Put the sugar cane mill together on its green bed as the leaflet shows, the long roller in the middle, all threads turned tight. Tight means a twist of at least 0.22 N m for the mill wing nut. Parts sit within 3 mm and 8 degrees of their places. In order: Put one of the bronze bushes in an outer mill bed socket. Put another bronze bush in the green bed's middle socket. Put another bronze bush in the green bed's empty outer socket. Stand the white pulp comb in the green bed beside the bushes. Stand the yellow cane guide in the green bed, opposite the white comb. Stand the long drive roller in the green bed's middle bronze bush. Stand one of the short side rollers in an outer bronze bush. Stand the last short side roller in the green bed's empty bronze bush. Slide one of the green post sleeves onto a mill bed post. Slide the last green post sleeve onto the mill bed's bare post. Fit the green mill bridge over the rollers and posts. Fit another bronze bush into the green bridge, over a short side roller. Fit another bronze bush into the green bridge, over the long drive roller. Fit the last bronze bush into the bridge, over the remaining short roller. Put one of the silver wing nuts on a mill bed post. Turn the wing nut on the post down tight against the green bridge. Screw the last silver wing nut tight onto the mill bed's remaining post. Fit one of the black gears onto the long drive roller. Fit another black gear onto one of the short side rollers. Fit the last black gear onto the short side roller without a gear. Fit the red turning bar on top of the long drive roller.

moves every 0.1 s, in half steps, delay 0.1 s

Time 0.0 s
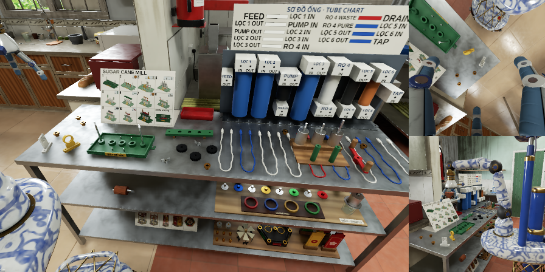C536 R329567436500600500401500484142t500418647i571541647m429541647e346507357

hold
R500494500
R500482500e500482500
R500466500e500464500
R500454500e500456500
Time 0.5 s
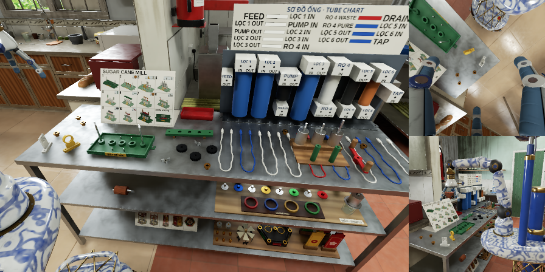C536 R329564436500600500401500484142t500418647i571541647m429541647e346506357

R500448500e500458500
R500452500e500458500
R500458500e500458500
R500468500e500458500
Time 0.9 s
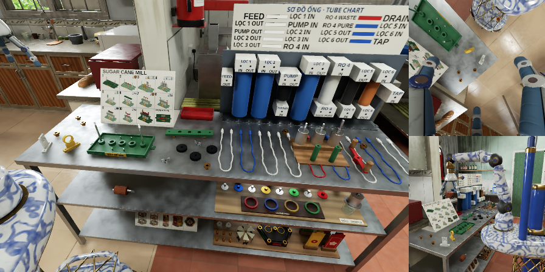C536 R329553436500600500401500484142t500418647i571541647m429541647e346497357

R500484500e500472500
hold
hold
hold
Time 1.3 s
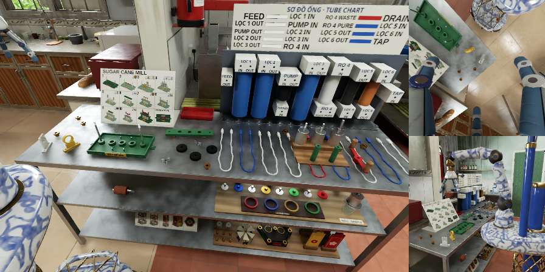C536 R329551436500600500401500484142t500418647i571541647m429541647e346491357

hold
hold
B505500492
B514499477
B523497461
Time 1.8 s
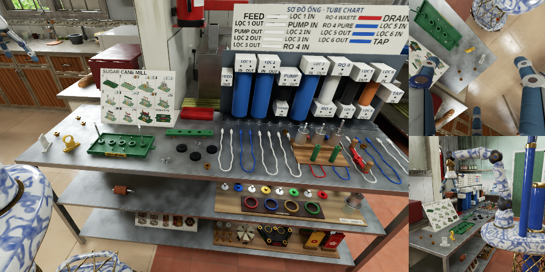C536 R330550436500600500401500485142t500418647i571541647m429541647e346491358

B530496449
B534496442
B534496443
B529497451
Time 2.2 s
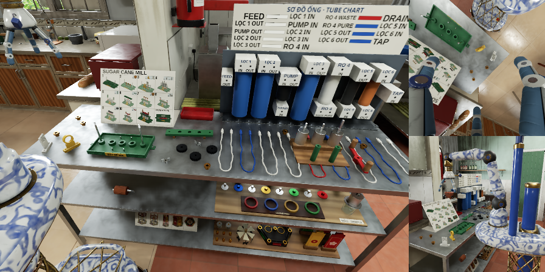C536 R346550452500600500400500500142t500418647i571541647m429541647e351491371

B521498465
B510499482
hold
hold
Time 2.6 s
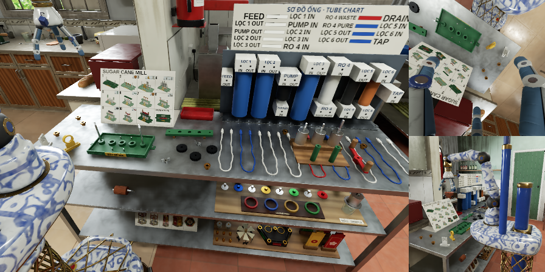C536 R360551462499600500401499510142t500418647i571541647m429541647e356491381

hold
hold
hold
hold
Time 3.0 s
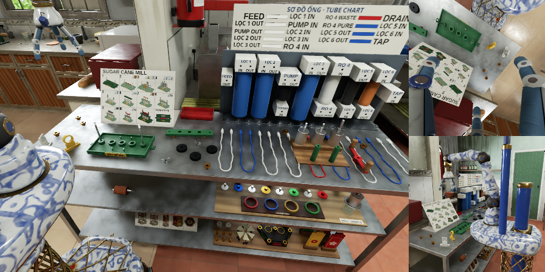C536 R360550462499600500401500511142t500418647i571541647m429541647e356491381

hold
R500496500t500502500i499499500m501499500
R497492500t500507500i494497500m506497500
R486482503t500512500i490494500m510494500
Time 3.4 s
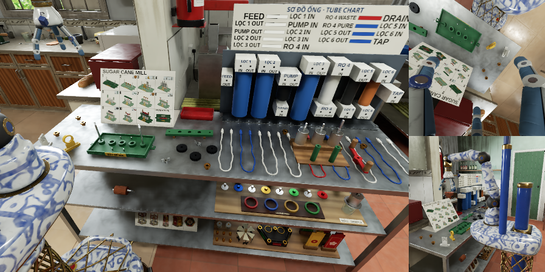C536 R360550462500600500401500510142t500419647i570541647m430541647e356491381

R469474506500498500500t500511500i490495500m510495500
R441476512500496500500t500509500i491495500m509495500
R415482515500494500500t500506500i491495500m509495500
R395490520500494500500t500505500i491494500m509495500
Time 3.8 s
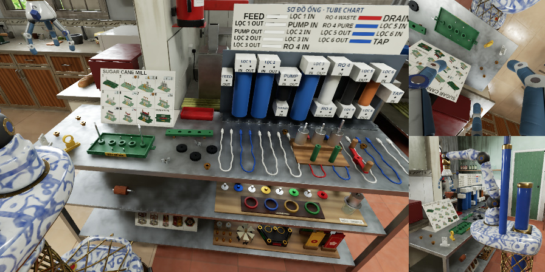C536 R353546463500600500400500509120t500432647i559534647m441534647e354491382

R388498522500494500500t500505500i491495500m509495500
R394516519501492501500t500506500i491495500m509494500
R405536516501492501500t500507500i491495500m509494500
R421562515500490503500t500508500i491494500m509494500
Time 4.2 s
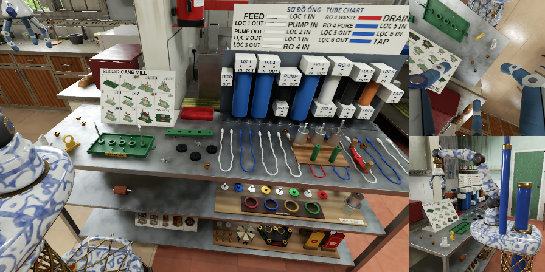C536 R330546467500600500400500504099t500439647i548528647m452528647e347494388

R434590513500490503500t500508500i490494500m510494500
R448610510500490500500t500508500i490494500m510494500
R459618507501488501500t500508500i489494500m511494500
R469624506501488501500t500510500i489494500m511494500e473516519
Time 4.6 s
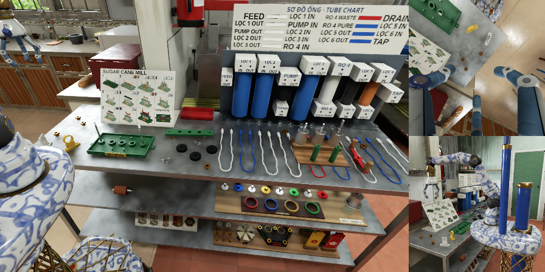C536 R314564469500600499400500497075t500449647i537521647m463521647e341497394

R479626504503488500500t500512499i495497499m506497499
R483628503503488500500t500512499i495497499m505498499
R489630503501488501500t500509500i499499500m501499500
R492630503501490501500t500507498i487493496m513493496
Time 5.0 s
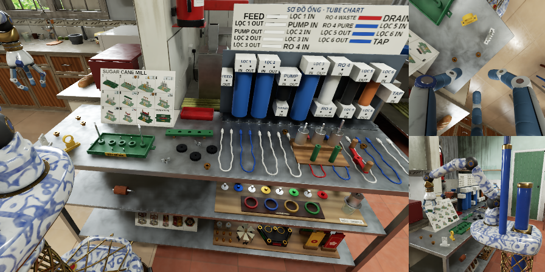C536 R308592470500600500401500488052t500462646i528516646m473516646e335502399

R493630501501490501500t500501500i499500500m501499500
R494630500501490501500t500502500i498499500m502499500
R499626501503492500500t500513496i487493494m512493494e469550545
R501616501503494500500t500500501i503501501m497502501
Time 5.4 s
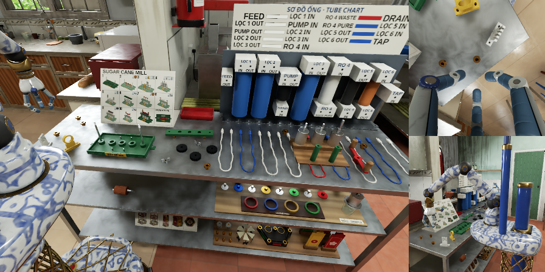C536 R306620471500600499402500480041t500467646i523513646m477513646e330510410

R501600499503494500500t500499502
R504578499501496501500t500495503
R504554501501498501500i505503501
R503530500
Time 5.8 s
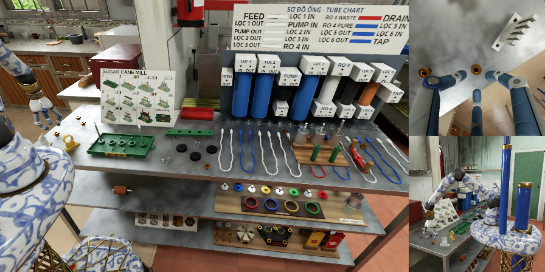C536 R306642471500600500403500476041t500470647i524514646m476514646e325521418

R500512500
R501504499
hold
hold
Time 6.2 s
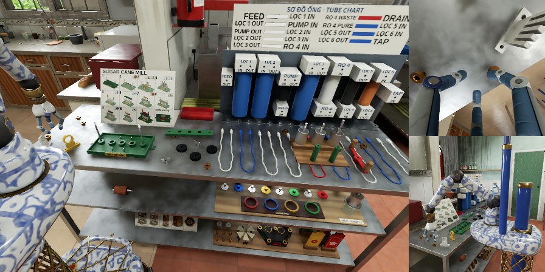C536 R306646471500600500403500475044t500470647i526515646m475515647e325523420

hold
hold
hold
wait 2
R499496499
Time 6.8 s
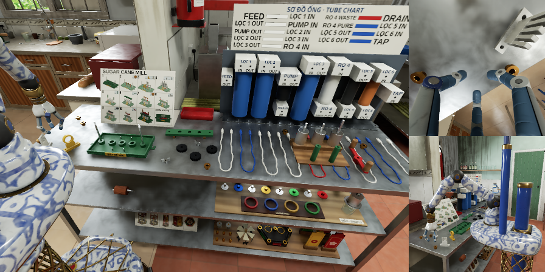C536 R306646471500600500403500475044t500470647i526515646m475515647e325523420

R496492496500498500500
R486486483500494500500
R473484468500488500500
R459488451500482500500
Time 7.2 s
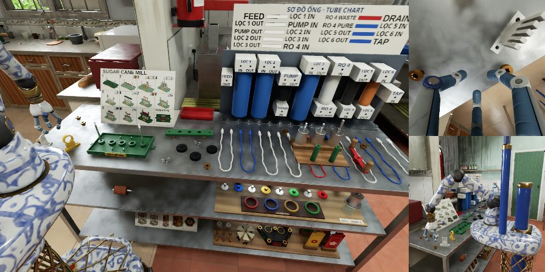C536 R304644468500600500404500472044t500470647i526515646m475515647e324522418

R453498442499480499500
R459508451499484499500
R472514466500490500500
R486514483
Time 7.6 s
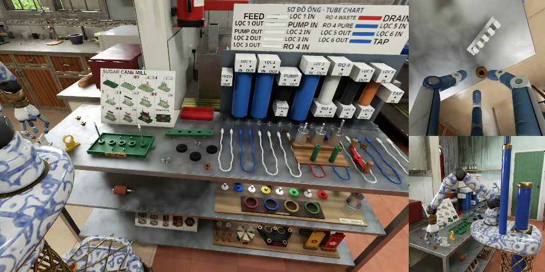C536 R295645457500600500408500460044t500470647i526515646m475515647e320519413

R494508494
R499504499
hold
hold
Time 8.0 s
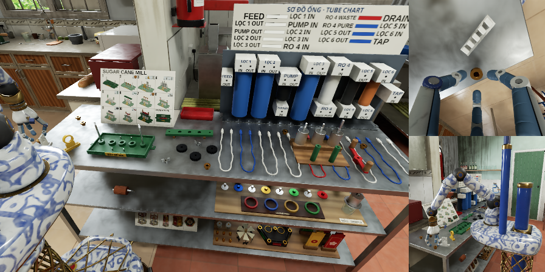C536 R294646456500600500409500459044t500470647i526515646m475515647e319520413

hold
R501500501500498500500
hold
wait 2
R500504500
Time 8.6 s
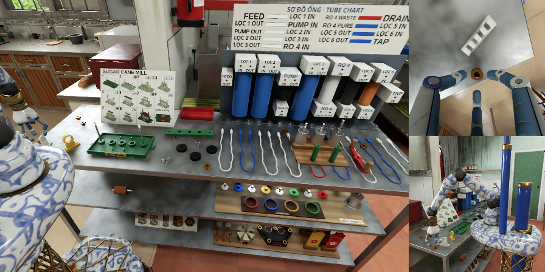C536 R294647456500600500409500459044t500470647i526515646m475515647e319520413

R501510499
R504520499499502501500
R504528499e492518511
R503524500
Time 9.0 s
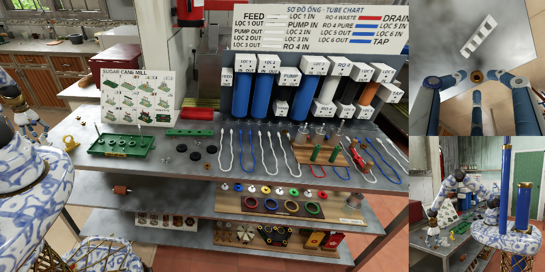C536 R294650456500600500409500459044t500470647i526515646m475515647e319521414

R500514500
R500506500
R500502500
hold
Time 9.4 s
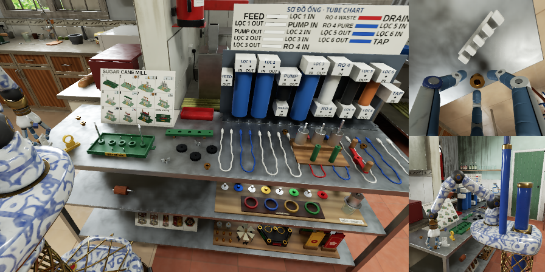C536 R294653456500600500409499459044t500470647i526515646m475515647e317524415

Rt500506499i496498500m504497500
hold
Rt500506500i496498500m504497500
Rt500505500i496498500m505498500
Rt500504500i496498500m505498500
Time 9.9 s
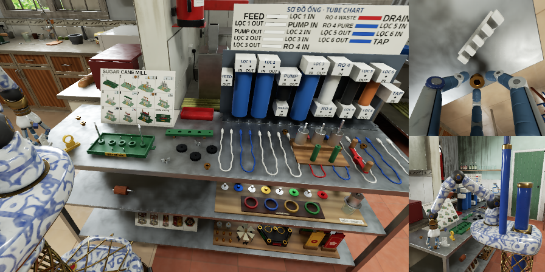C536 R294653456500600500409499459035t500476646i523513646m478512647e317524415

Rt500505500i496498500m505498500
Rt500505500i496498500m504497500
Rt500505500i496497500m504497500
Rt500502499i498498499m502498499
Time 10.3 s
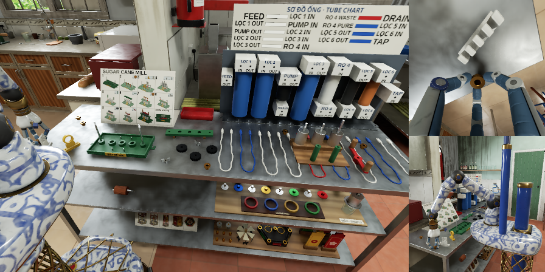C536 R294653456500600500409499459025t500481647i519511647m483510647e317524415

Rt500506497i493495496m508495496
Rt500510495i488493494m513493493
Rt500511495i486492493m514492492
R500494500
R500484500
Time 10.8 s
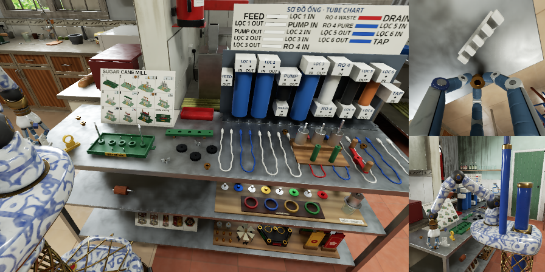C536 R294653456500600500409499459022t500482646i518511646m484509646e317524415

R501478499
R501476499m512493493
R500482500
R500492500
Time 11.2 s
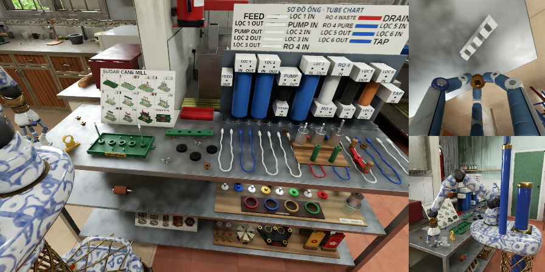C536 R294649456499600500409499459022t500482646i518510646m485509646e318521414

hold
hold
R500496500
R500490500
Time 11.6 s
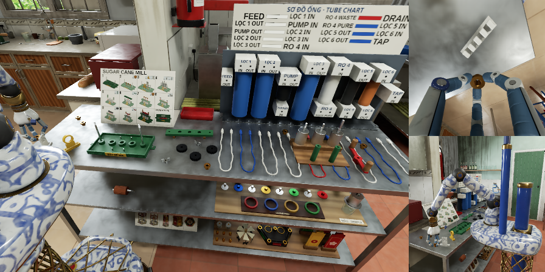C536 R294648456500600500409499459022t500482646i518510646m485509646e319520413

R501474501500502500500
R503458500500506500500
R510434499500510500500
R521414498500514500500
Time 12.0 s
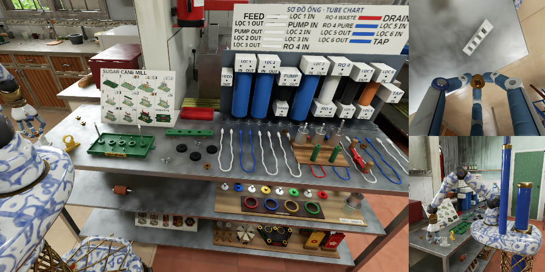C536 R295641456500600500407499462022t500482646i518510646m485509646e320517411

R541404498499518499500
R561404498499524499500
R581416495499526499500
R599430494497528500500e551458457
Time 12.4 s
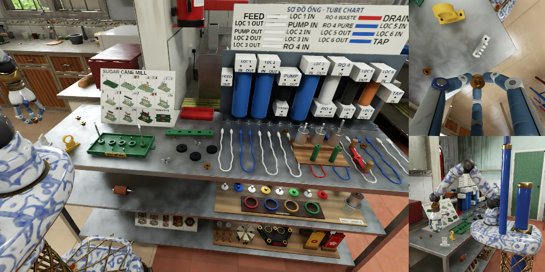C536 R305621456500600500403500476022t500482646i518510646m485509646e329505402

R610450494497530500500
R616466494497532497500
R619480494497532497500
R620490492499532499500
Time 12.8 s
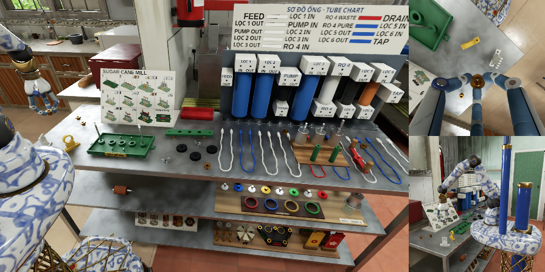C536 R329611454499600499400499499022t500482646i518510646m485509646e341497394

R622496494500530497500
R622502494499530496500
R622508494497530497500
R622516494499528499500t500511495m511493495
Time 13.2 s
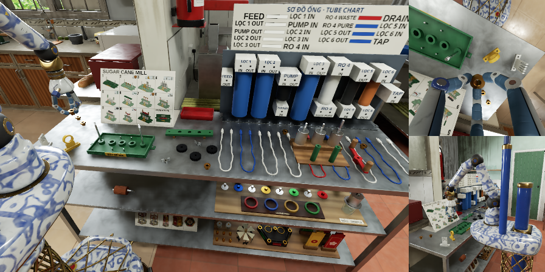C536 R355610453500600499402500522022t500482646i518510646m485509646e349495392

R619530494500524497500
R610546494500522497500e521522547
R586570495500518497500
R559590497500512497500i488491493m513493493
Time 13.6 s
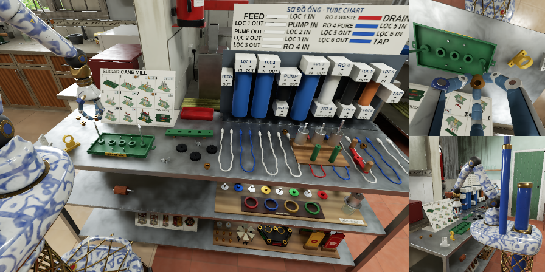C536 R380619452500600498408501540022t500482646i517511646m484509646e356498399

R530596498
R510592499501502499500
R500574500
R497554500
